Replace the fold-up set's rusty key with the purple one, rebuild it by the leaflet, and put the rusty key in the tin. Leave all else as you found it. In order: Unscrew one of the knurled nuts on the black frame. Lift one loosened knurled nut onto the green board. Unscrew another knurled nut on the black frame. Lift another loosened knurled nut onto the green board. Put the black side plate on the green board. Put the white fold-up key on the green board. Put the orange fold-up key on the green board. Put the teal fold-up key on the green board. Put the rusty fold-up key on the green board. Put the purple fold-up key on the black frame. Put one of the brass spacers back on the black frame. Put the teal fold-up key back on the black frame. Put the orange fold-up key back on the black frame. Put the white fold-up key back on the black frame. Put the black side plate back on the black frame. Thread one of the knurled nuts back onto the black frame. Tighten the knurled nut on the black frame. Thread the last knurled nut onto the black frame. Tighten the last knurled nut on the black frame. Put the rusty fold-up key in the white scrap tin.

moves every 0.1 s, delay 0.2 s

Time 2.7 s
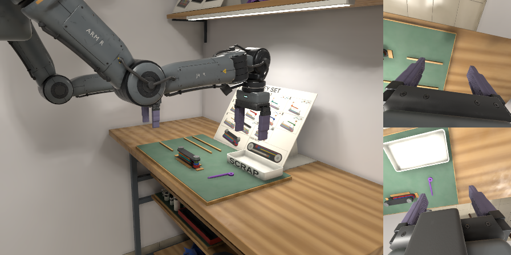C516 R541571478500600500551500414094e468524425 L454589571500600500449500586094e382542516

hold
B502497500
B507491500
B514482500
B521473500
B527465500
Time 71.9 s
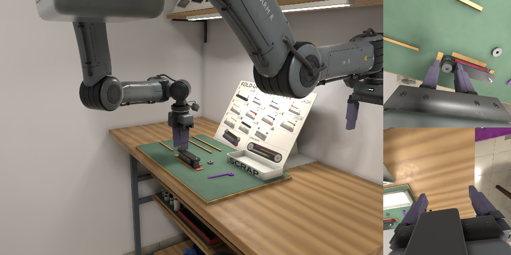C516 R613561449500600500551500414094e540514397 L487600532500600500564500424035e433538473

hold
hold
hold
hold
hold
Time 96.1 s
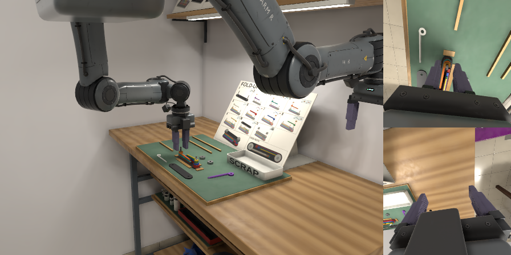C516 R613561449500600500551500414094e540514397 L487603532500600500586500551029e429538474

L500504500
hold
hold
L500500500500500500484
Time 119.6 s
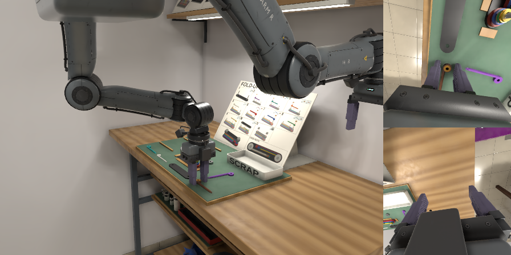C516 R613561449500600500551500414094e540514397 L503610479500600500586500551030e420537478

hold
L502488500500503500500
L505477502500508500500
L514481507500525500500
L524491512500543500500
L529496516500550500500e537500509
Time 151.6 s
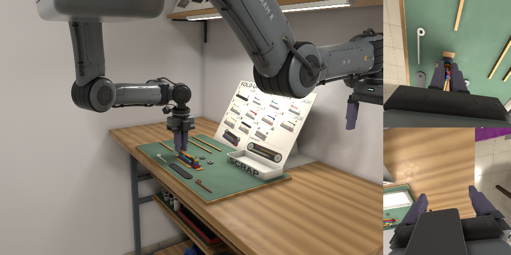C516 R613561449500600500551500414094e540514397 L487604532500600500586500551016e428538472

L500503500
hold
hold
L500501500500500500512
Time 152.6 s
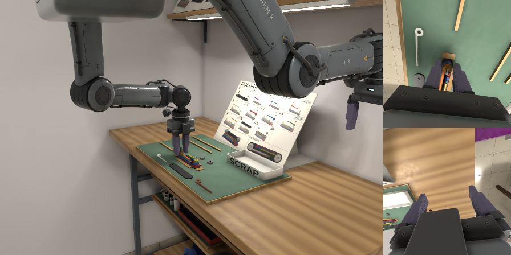C516 R613561449500600500551500414094e540514397 L487606532500600500586500551028e427538473

hold
L500490500
L500479500
L497472501
L490471502500500500497
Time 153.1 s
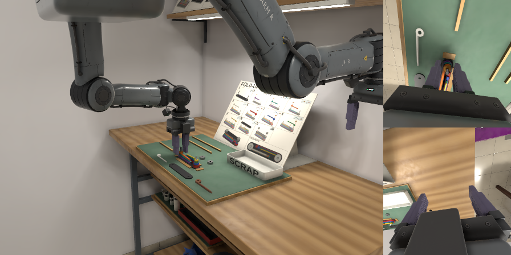C516 R613561449500600500551500414094e540514397 L487603532500600500586500551028e430538470

L475482504500501500497
L461496507500500501497
L456506508500500501500
L461512508
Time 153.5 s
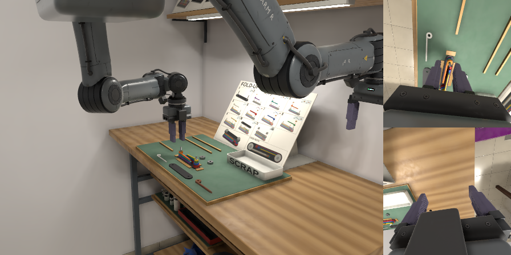C516 R614561449500600500551500414094e540514397 L479593534500600500586500551028e435538461

L477519505
L491523502
L498517500
L500508500
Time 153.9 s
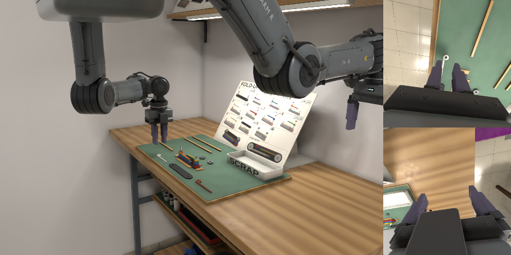C516 R613561449500600500551500414094e540514397 L466601536500600500586500551025e427538463

L501503499
hold
hold
hold
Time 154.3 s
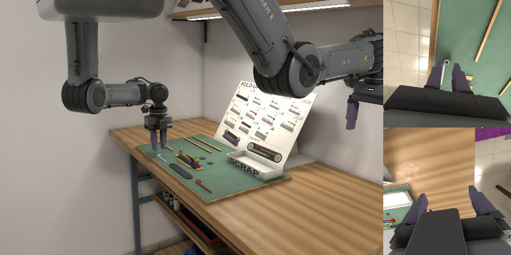C516 R613561449500600500551500414094e540514397 L466604536500600500586500551025e424538464

L500506500500499500500
L500512500
L500513500
L501510500
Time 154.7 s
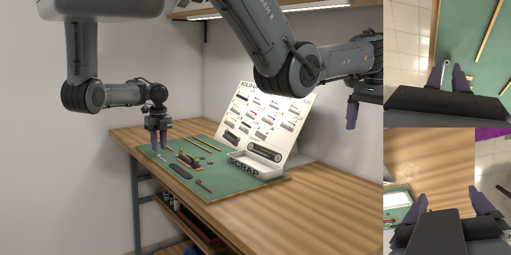C516 R613561449500600500551500414094e540514397 L466606536500600500586500552025e422538466

L500508500
L499506500
L500504500
hold
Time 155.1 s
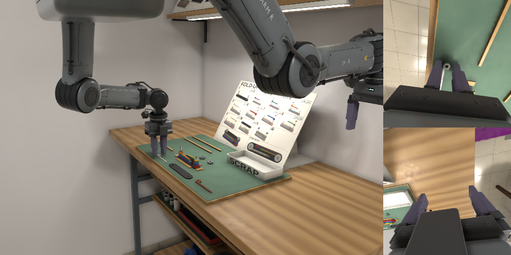C516 R613561449500600500551500414094e540514397 L466610536500600500586500552025e418538468

hold
L500500500500500500486
hold
hold
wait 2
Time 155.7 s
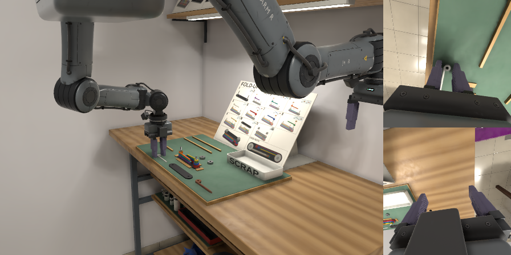C516 R613561449500600500551500414094e540514397 L466610536500600500586500552021e418538468

hold
hold
L500500500500500500496
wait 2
L501489500
L502477500
L508472498
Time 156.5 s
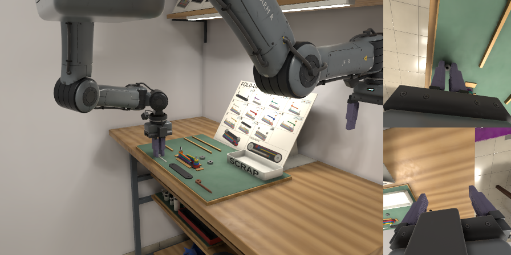C516 R613561449500600500551500414094e540514397 L466608536500600500586500552014e419538467

L516472496
L529481494
L539492493
L538498494
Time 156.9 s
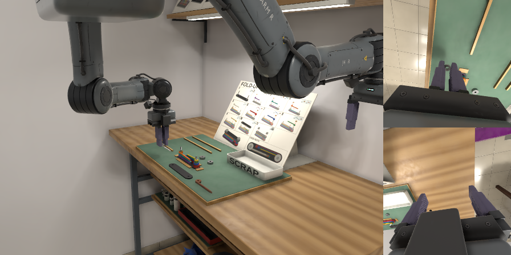C516 R613561449500600500551500414094e540514397 L476597534500600500586500552014e431538462

L531500494
L519501496500501499500
L508501498
hold
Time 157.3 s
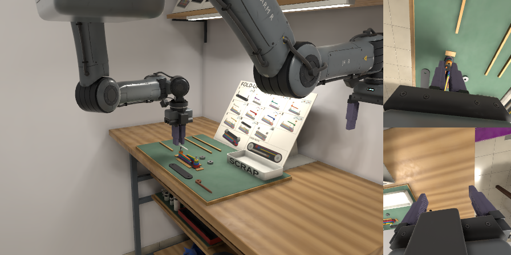C516 R614561449500600500551500414094e540514397 L487597532499600500586500551014e433538467

L501500500
hold
hold
L499503500
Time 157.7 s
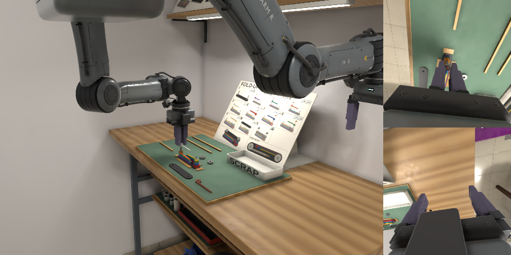C516 R613561449500600500551500414094e540514397 L487597532500600500586500551014e433538467

L499506501
L499508501
L500507500
L500504499
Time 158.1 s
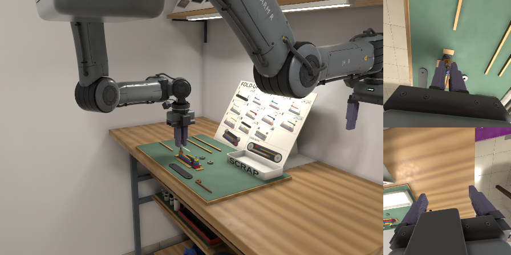C516 R613561449500600500551500414094e540514397 L487600532500600500586500551014e431538469

hold
hold
hold
L501505500
L501509500
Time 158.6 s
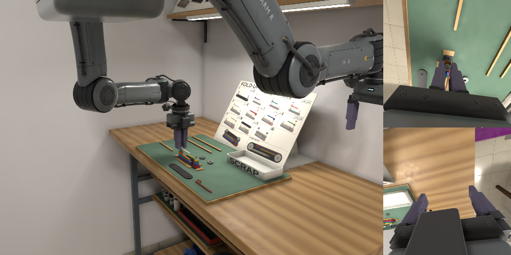C516 R613561449500600500551500414094e540514397 L487600532500600500586500551014e430538469

L500508501
L499505500
L500502500
hold
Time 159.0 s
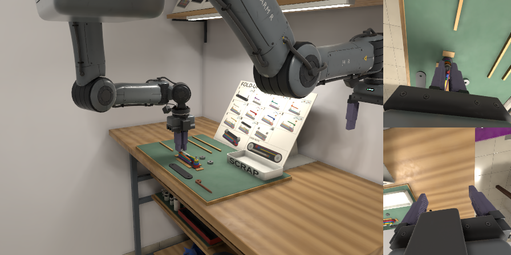C516 R613561449500600500551500414094e540514397 L487604532500600500586500551014e428538472

hold
L500500500500500500512
hold
hold
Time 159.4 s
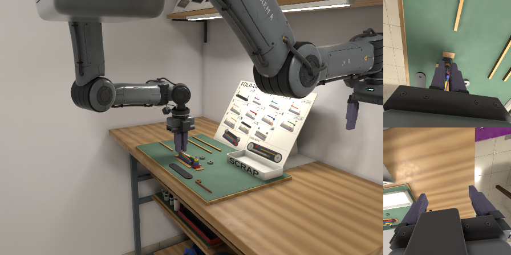C516 R613561449500600500551500414094e540514397 L487604532500600500586500551014e428538472

hold
hold
hold
hold
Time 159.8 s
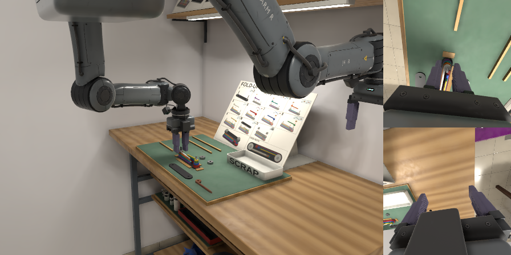C516 R613561449500600500551500414094e540514397 L487604532500600500586500551026e428538472

hold
L501487500
L501474498
L501473486
L500478472500500501515
L499489459
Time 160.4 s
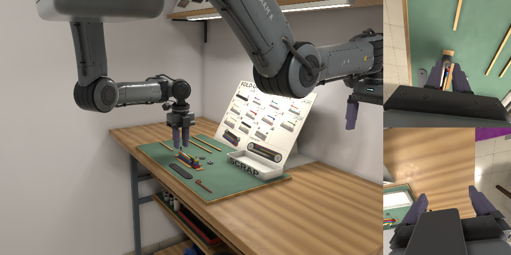C516 R614561449500600500551500414094e540514397 L488597531500600500586499551026e434538464

L500500451
L500508447
L501513451
L501521467
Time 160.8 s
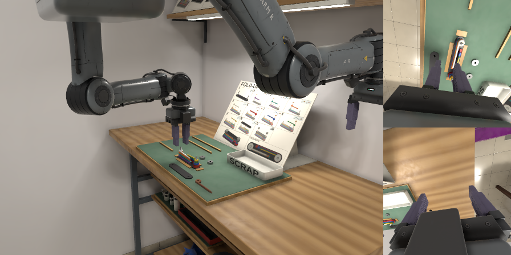C516 R613561449500600500551500414094e540514397 L488593512500600501586500551041e425537453

L500526484
L500520495
L500510498
hold
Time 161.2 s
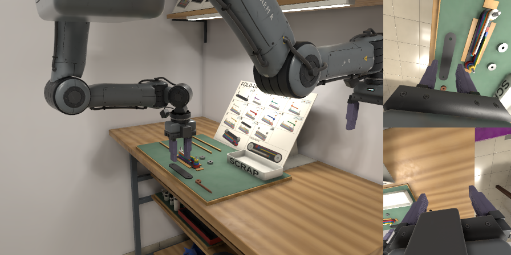C516 R613561449500600500551500414094e540514397 L488602500499600501586501551041e413537461

hold
hold
L500507501
L500513501
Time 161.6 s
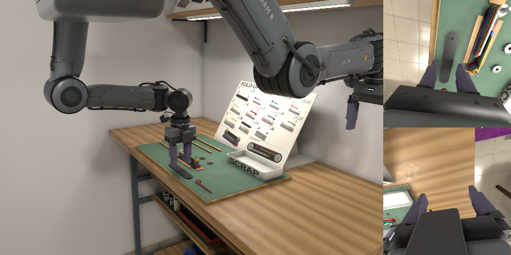C516 R613561449500600500551500414094e540514397 L488603500499600500586500551041e413537461

L499513501
L500510500
L500508500
L500506500
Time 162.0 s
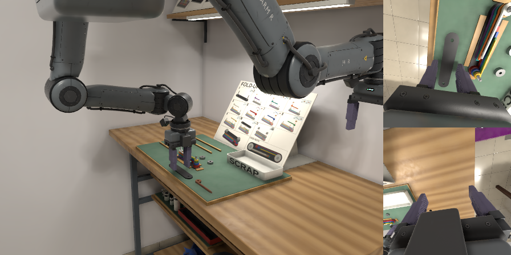C516 R613561449500600500551500414094e540514397 L488608500499600500586501551041e411536467

hold
L500501500
hold
L500500500500500500482
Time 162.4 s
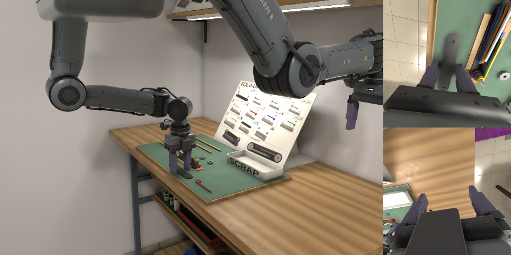C516 R613561449500600500551500414094e540514397 L488610500499600500586500551041e410536469

hold
hold
hold
hold
hold
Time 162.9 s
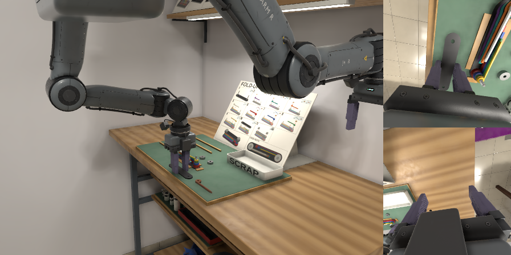C516 R613561449500600500551500414094e540514397 L488610500499600500586500551028e410536469

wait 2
L501489500
L501477501
L502470505
L504469513
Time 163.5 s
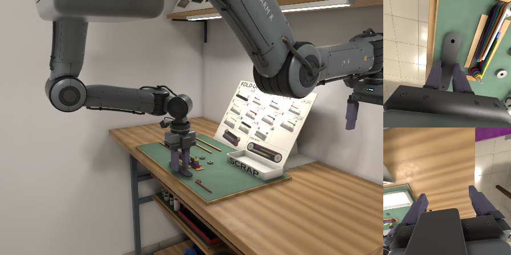C516 R613561449500600500551500414094e540514397 L488605500500600500586500551027e412537464

L509479527
L513493538
L513499539500500500500
L510500531
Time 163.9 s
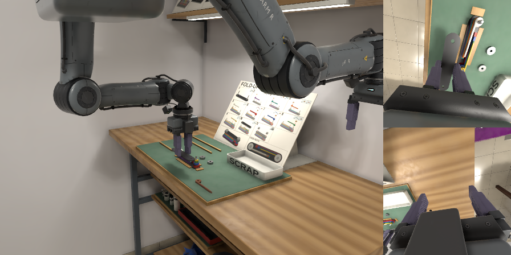C516 R613561449500600500551500414094e540514397 L491597511499600500586501551027e426538458

L506501518
L502501508
L500500502
hold
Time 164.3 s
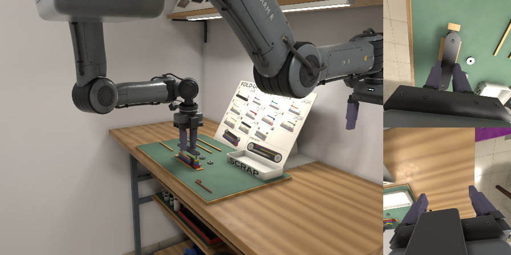C516 R613561449500600500551500414094e540514397 L494597520500600500586500551027e432538464

hold
L501503500
L500506500
L500507501
L500507501
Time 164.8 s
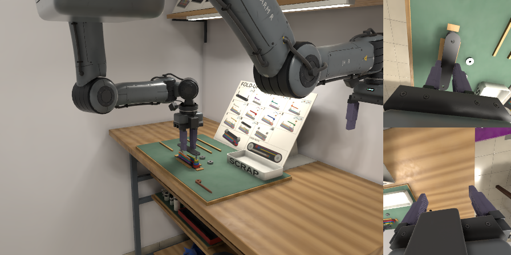C516 R613561449500600500551500414094e540514397 L494599520500600500586500551027e431538465

L500504500
hold
hold
hold
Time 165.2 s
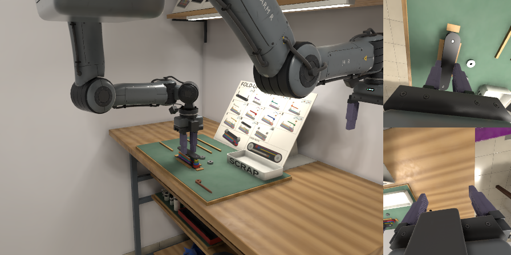C516 R613561449500600500551500414094e540514397 L494600520500600500586500551027e429538467

L500502500
L500505500
L500506500
L500504500
L500502500
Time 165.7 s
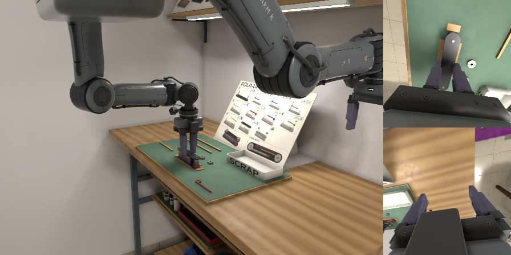C516 R613561449500600500551500414094e540514397 L494602520500600500586500551027e428538468

hold
hold
L500502500500500500513
hold
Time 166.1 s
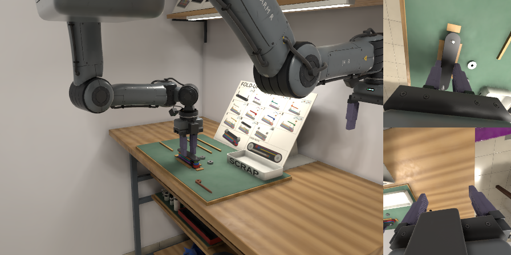C516 R613561449500600500551500414094e540514397 L494602520500600500586500551027e428538469

hold
hold
hold
hold
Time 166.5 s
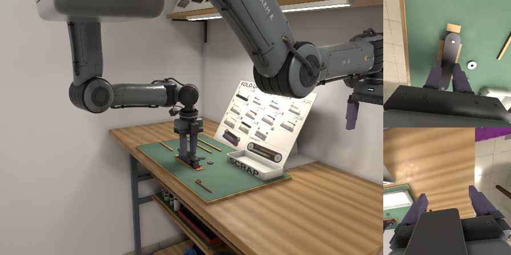C516 R613561449500600500551500414094e540514397 L494603520499600500586500551041e427538469

hold
hold
L501487500500498500500
L502476501500493500494
L505481502500476500500
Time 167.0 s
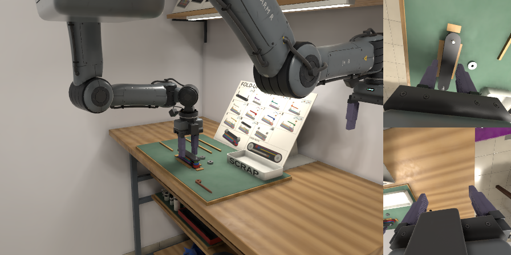C516 R613561449500600500551500414094e540514397 L494601520500600500586500552040e429538467

L506492504500458500500
L507498506500450500500
L509500506500448500500
L509501506500448500500
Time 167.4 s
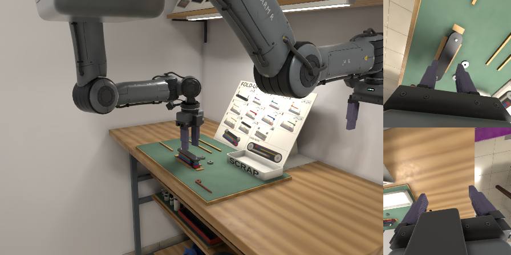C516 R613561449500600500551500414094e540514397 L496596521500600500554500584040e431538465

L508502506500448500500
L508503506500448500500
L509503506501448500500
L509503506501449500500
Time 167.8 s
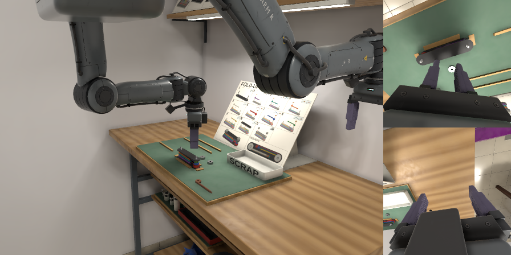C516 R613561449500600500551500414094e540514397 L501597524500600499467501595034e431538468

L509504505500449500500
L509505506500448500500
L508507506500449500500
L508510506501452500500
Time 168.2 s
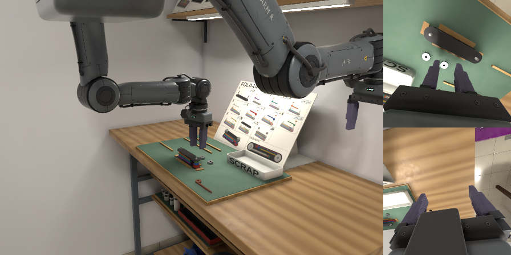C516 R613561449500600500551500414094e540514397 L505598527500600499410500543034e434538472

L507512504501458500500
L504509502500475500500
L501505500500492500500
L500502501
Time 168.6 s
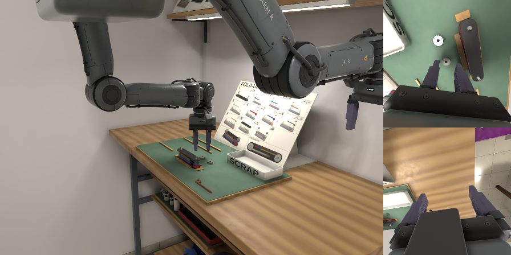C516 R613561449500600500551500414094e540514397 L507602529500600500401500487034e438538473

L500501501
hold
hold
L500506500
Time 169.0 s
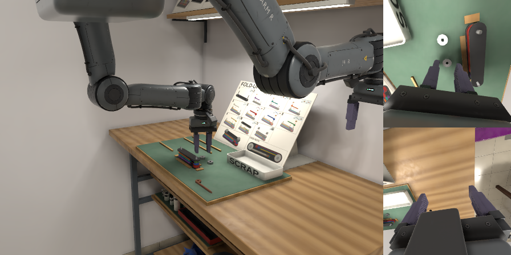C516 R613561449500600500551500414094e540514397 L508603529500600500401500484034e438538473

L500511500
L500511499
L500509500
L499508500
